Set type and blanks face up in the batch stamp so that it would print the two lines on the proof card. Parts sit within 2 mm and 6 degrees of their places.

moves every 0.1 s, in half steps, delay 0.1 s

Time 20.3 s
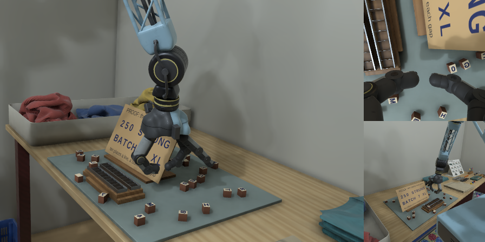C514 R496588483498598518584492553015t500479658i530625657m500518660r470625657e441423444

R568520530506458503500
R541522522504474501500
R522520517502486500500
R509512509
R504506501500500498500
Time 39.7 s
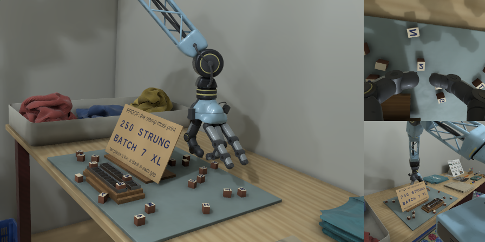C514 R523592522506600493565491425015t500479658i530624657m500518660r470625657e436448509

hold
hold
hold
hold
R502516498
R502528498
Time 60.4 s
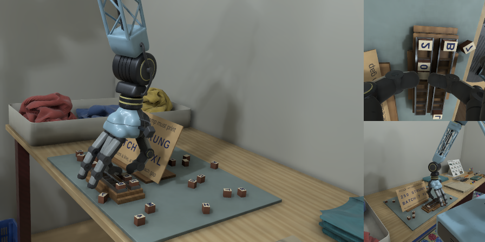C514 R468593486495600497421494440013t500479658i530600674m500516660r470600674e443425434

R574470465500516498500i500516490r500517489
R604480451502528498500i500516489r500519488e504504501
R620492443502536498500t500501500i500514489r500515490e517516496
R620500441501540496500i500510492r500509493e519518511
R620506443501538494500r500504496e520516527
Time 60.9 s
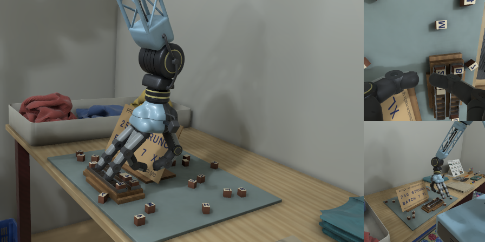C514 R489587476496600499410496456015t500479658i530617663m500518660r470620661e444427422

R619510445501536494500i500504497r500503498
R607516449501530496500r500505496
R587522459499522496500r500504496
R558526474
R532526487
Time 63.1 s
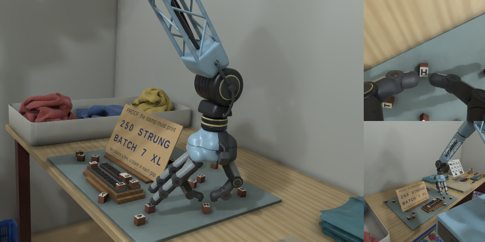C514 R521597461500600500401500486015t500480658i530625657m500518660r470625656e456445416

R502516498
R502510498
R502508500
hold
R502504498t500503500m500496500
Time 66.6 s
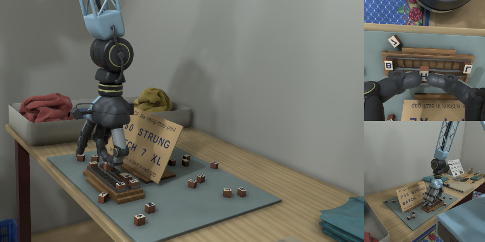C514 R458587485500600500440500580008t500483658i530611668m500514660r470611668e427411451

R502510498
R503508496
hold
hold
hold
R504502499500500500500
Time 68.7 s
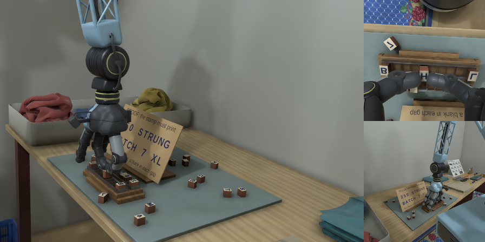C514 R458592485503600498440504580008t500483658i530611668m500514661r470611668e429414458

R505496497
R505488497498498502500
R504486499
R502490498500500502500
R503496496
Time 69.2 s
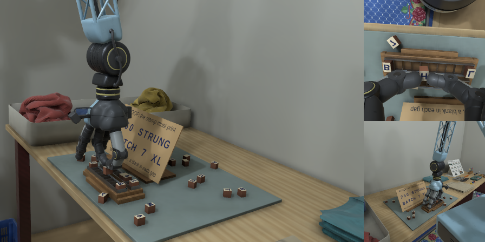C514 R458589485503600497439505579008t500483658i530611668m500514661r470611668e427413457

hold
R504502499
R504502499
hold
hold
hold
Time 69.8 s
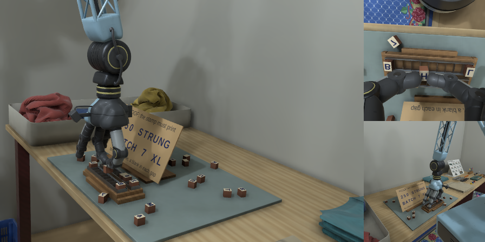C514 R458588485503600497440504580008t500483658i530611668m500514661r470611668e426412456

hold
R503502496
hold
R505502497
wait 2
R503502496505500505500
R503498496511500510500
R505500493514500512500e501500496
R505502495515500510500e502500498
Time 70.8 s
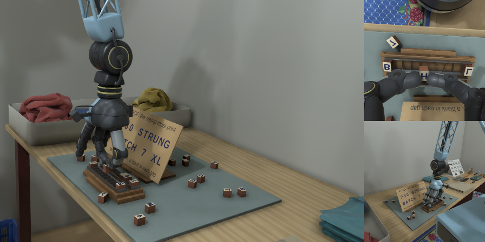C514 R458588485500600500440500580008t500483658i530611668m500514661r470611668e428412450

hold
R505504497504500503500
R502504498502500502500m500496498
R502504498
hold
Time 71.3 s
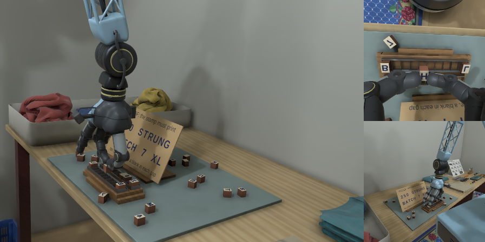C514 R458588485495600507440492580008t500483658i530611668m500514661r470611668e431414441

hold
hold
R501506496
R501510496500500500500
R501512496
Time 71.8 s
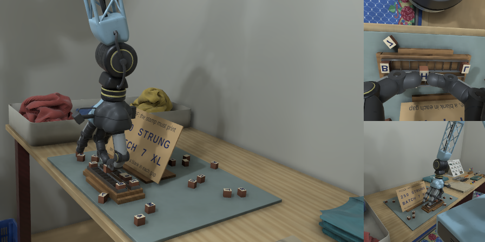C514 R458588485495600507440491579008t500483658i530611668m500514661r470611668e431414441

R502512498
R502512498
R503512496
R503512496
R503512496
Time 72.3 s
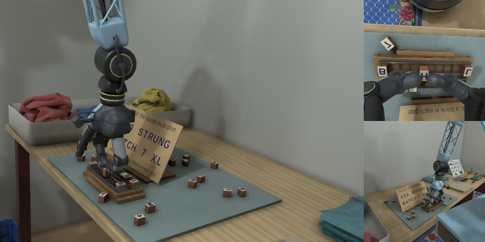C514 R458591485496600507440492580008t500483658i530611668m500514661r470611668e433416442

R503512496
R503512496
R502514498
R502512498
R502508498
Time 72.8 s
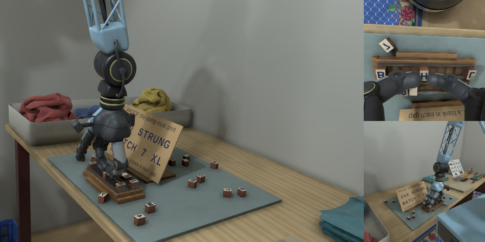C514 R458593485496600507440492580008t500483658i530611668m500514661r470611668e436418443

hold
hold
Rt500502499
R503500496t500501500m500499500
R503498496t500499500m500501500
R503494496
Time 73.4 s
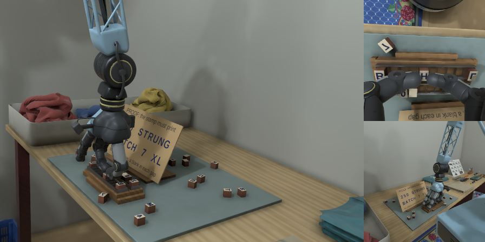C514 R458594485496600507440492580008t500483658i530611668m500514661r470611668e436418443

R502484488498496500500
R504476474496490499500t500497500i500506495m500504500r500506496
R506480446495474495500t500493500i500510492m500507499r500510493
R508492422493460493500t500495500i500511491m500506499r500510492
R506504422493462495500i500508494r500507494
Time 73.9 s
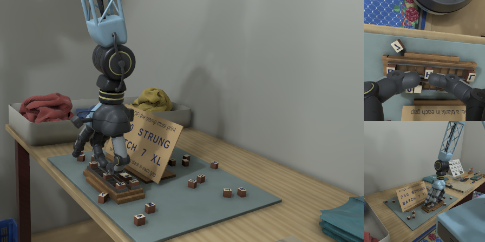C514 R458589479497600504432495574014t500480658i530615664m500517661r470617664e431414440

R506514436494472497500i500505496r500505496
R506520460496484497500i500503498
R503520480r500503497
R501514492498498500500r500502498
hold
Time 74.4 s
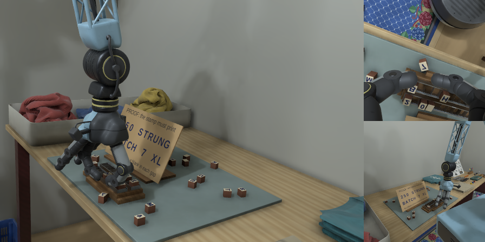C514 R459592465501600501418500557021t500477658i530625657m500521660r470623658e432415436

hold
hold
R504514499
R504526499
R504532499
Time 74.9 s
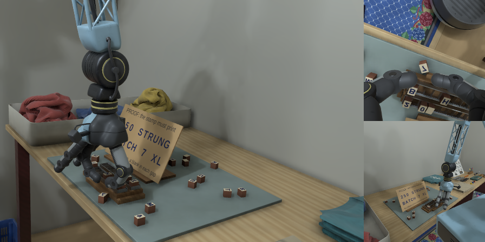C514 R459593465501600500418501557021t500477658i530625657m500521660r470624657e433416438

R502528498
R503522496
R505514497
R502510498
hold
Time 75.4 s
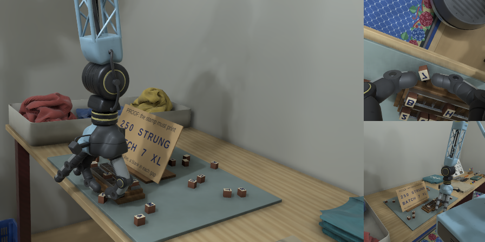C514 R459599465501600500418501557021t500477658i530625657m500521660r470624657e438420441

hold
hold
Rt500504500m500496500
Rt500505500m500495500
Rt500505500m500495500
Rt500504500m500495500
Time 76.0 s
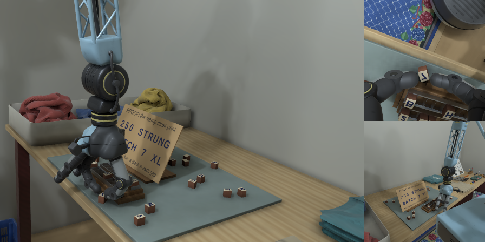C514 R459600465501600500418501557016t500479658i530625657m500518660r470624657e439420441

Rt500503500m500495500
Rt500503500m500495500
Rt500504500m500495500
R505504497t500501498m500497498r500499501
Rt500502497i500496504m500495496r500493506
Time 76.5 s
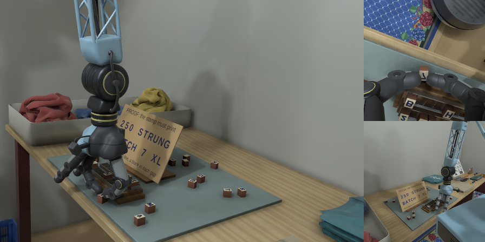C514 R459600465501600500418501557008t500483659i530625657m500513661r470624657e439420441

Ri500492507
R502504498i500491508r500492506
Ri500492506m500496498r500492506
Ri500494504r500492506
Ri500495503r500492505
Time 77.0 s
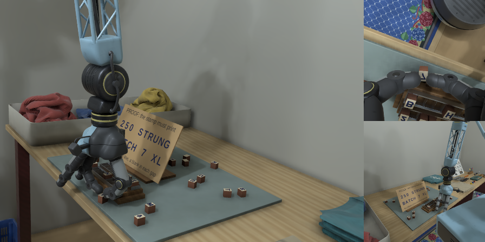C514 R459600465501600500418501557008t500482658i530615665m500513660r470615665e439421441

Ri500494504r500492505
R503498496i500493504r500494504
R503492496i500493504r500493504
R502480498500502502500
R502464500500504502500i500495502r500497501
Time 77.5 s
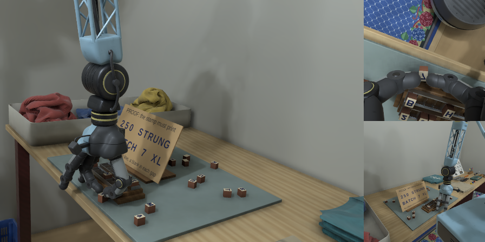C514 R459599465501600500418501557008t500482658i530605671m500513660r470604672e438420441

R500448514500510502500i500496502r500498501
R495436534500518502500
R489444559500526500500
R481468586500534500500e444468605
R480492594502532502500e468488606
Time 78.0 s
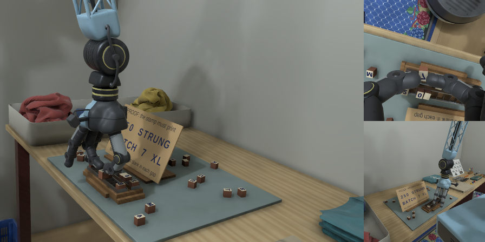C514 R457585473501600500426501567008t500482658i530600674m500513660r470600674e425410441

R484508580502522502500e481498612
R489516557502514502500
R496522530
R500520510
R502514500
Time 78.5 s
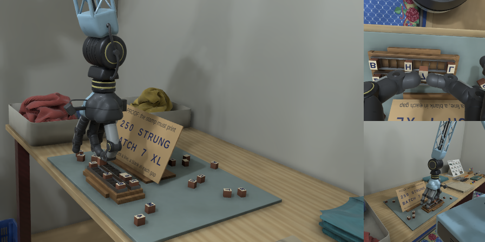C514 R453586491500600500440501580008t500482658i530600674m500513660r470600674e426411453

R502508498
R504506499
R505506497
hold
hold
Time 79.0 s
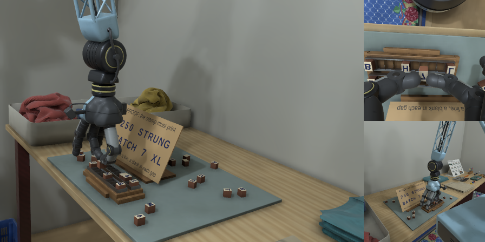C514 R453588492500600500440500580008t500482658i530600674m500513660r470600674e427412454

hold
R502504498498500500500
R502506498496500497500
R502510500
R502512498
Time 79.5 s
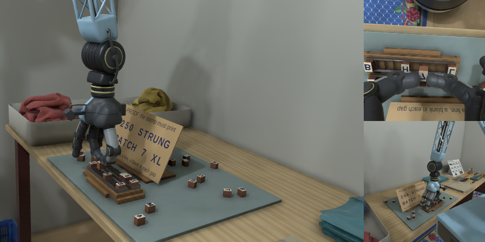C514 R453589492502600499440502580008t500482658i530600674m500513660r470600674e427412457

R505514497
R504514499
R502514498
R503512496
R503512496
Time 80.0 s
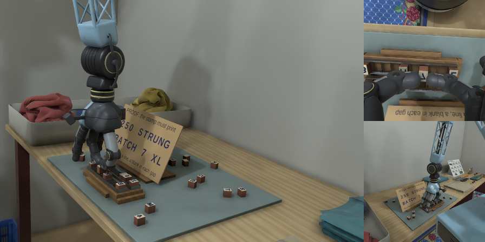C514 R453592492502600499440502580008t500482658i530600674m500513660r470600674e429414460

R505514497
R505512497
hold
R502502498
hold
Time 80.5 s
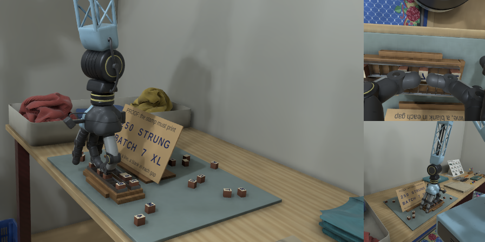C514 R453594492502600498440502580008t500482658i530600674m500513660r470600674e430416461

hold
Rt500502499m500498499
R503500496t500501500m500499500
R503496496t500499500m500501500
R504490501
R515478510
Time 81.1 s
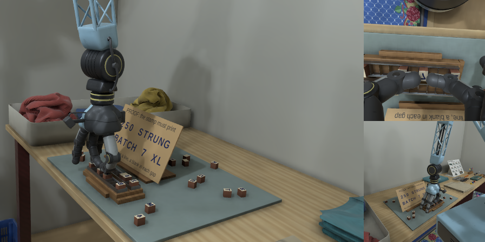C514 R453594492502600498440502580008t500482658i530600674m500513660r470600674e430415461

R527462522t500497500i500511494m500505500r500511494
R541438537t500495500i500516490m500507500r500516490
R554416547t500496500i500516489r500516489
R561406550i500514490r500513490
R567406551i500510492r500510492
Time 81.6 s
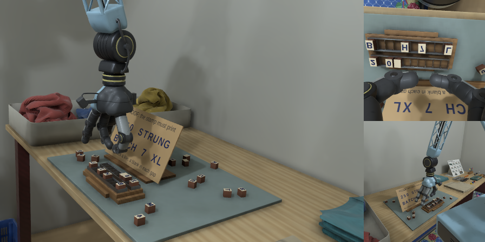C514 R460580500502600498440503580018t500478658i530614665m500519660r470614666e423409455

R575414556i500506495
R582426561500506502500r500504497
R591452570500526502500i500505496
R595480579502550500500
R594512587502568500500i500503497
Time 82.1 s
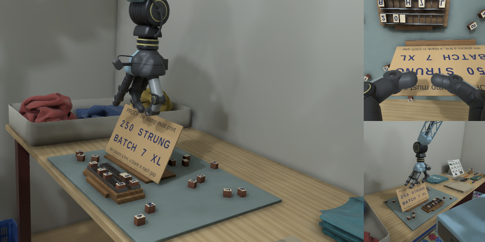C514 R480558516501600498446502584021t500477658i530622660m500521660r470625657e421408456

R586534586502580500500
R579560583500588500500
R570580575500590498500
R558598561502586498500
R547606548503580496500
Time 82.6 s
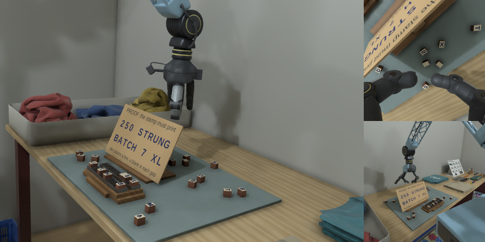C514 R502568538499600498517502598021t500477658i530624657m500521660r470625657e436425477

R536598532503564496500
R525582522502544498500
R517560509500528498500
R514542504500516498500
R506524503
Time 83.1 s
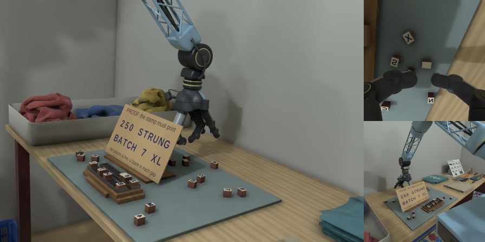C514 R511590547500600499564501577021t500477658i530625657m500521660r470625657e444442491

R503510496500502498500
hold
hold
R502516498
R502528498
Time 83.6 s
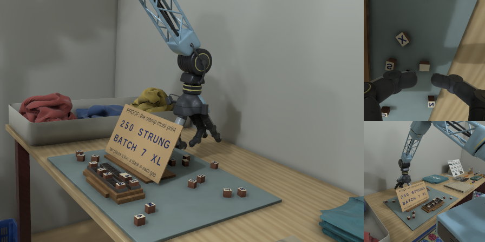C514 R511593548501600499567500574021t500477658i530625657m500521660r470625657e445444493

R502532500
R502528500
R500522498
R500516498
R500510498
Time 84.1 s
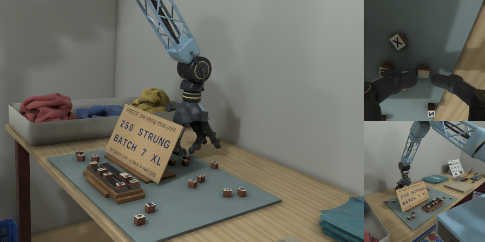C514 R511599548501600499567500574021t500477658i530625657m500521660r470625657e447448494

hold
R503504496
Rt500502500m500499500
Rt500505500m500495500
R500504498
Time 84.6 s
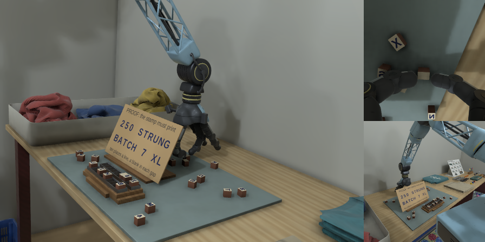C514 R511600548501600499567500574020t500477658i530625657m500521660r470625657e447449494

Rt500504500m500495500
Rt500504500m500497500
Rt500500499i500499501m500498499
Rt500501498i500494505m500496497r500496503
Ri500493506r500493506
Rt500503499i500492506m500495498r500493506
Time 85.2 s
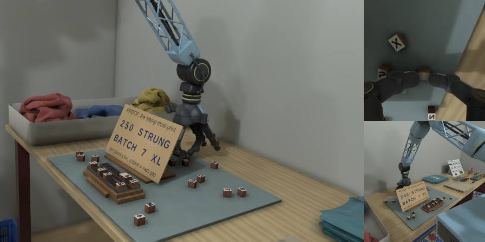C514 R511600548501600499567500574013t500480658i530621660m500516660r470622659e447449495

Rt500503499i500492506r500492506
Ri500492506r500493505
Ri500492505
Ri500492505r500495504
R502502498r500494504
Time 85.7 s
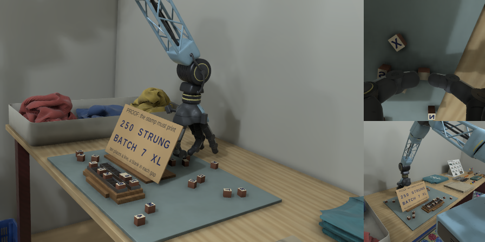C514 R511600548501600499567500574013t500480658i530611668m500516660r470612667e447449495

R502496498i500496502r500496502
R503486496500498500500r500501499
R508470489500488500500r500499500
R515452478500476500500r500497502
R518424464500456502500
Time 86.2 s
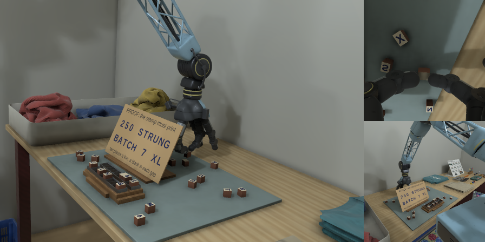C514 R512595547501600499562500578013t500480658i530604671m500516660r470608670e446446493

R511400455500438502500
R490390446500424502500
R468394443500414502500
R452406442500408502500
R438422440500406502500
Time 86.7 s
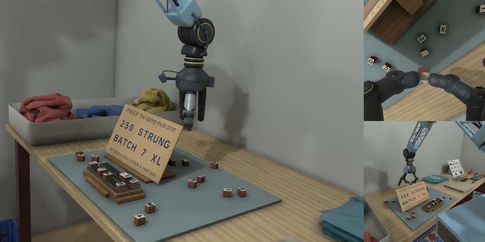C514 R511571536502600500510500600013t500480658i530604671m500516660r470605672e441429474

R428438439498406502500e435438472
R423454436497408504500e439446477
R424480430497408504500
R429508423499406504500
R431536423499406504500
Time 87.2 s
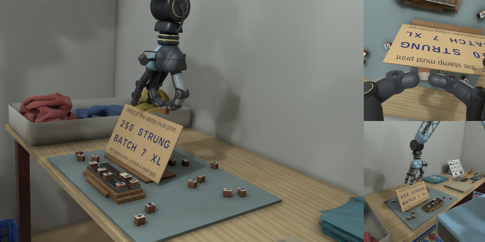C514 R489556518502600499424502565013t500480658i530604671m500516660r470605672e427412454

R434556427499408504500
R431572433500408502500
R427578434500408502500
R420578437500412502500
R420576441500420502500
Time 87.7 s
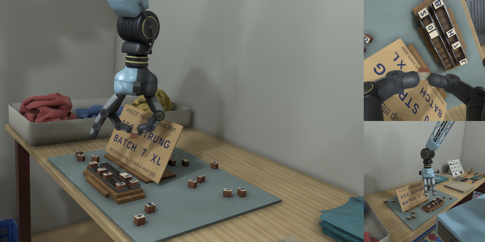C514 R470572500501600500401501484013t500480658i530604671m500516660r470605672e427411439

R431570447500436502500
R448558454500454502500
R471542463500470502500
R490528474500484502500
R498516486498494502500
